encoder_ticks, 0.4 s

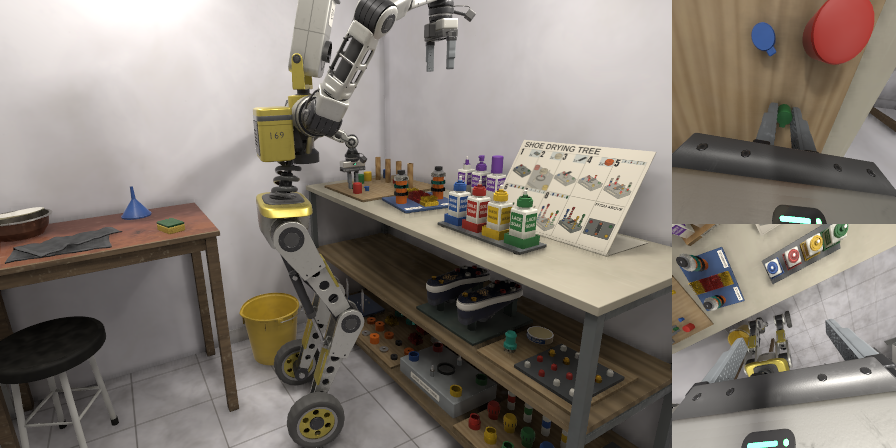R joints 158 28 -135 75 -36 105 -150, 407 -225 1291, 0 0 -100, 0 -100 0, 110. L joints 72 85 -100 101 -97 63 -66, 340 460 805, 0 -1 -100, -99 -12 0, 19. Torso joints 410. Base. Camera -240 -1430 1231, 24 93 -30, 96 -26 -4
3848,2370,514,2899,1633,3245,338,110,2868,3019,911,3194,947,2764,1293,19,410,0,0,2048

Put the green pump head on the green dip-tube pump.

3848,2370,514,2898,1633,3245,338,110,2891,3039,939,3218,956,2815,1338,0,410,0,0,2048
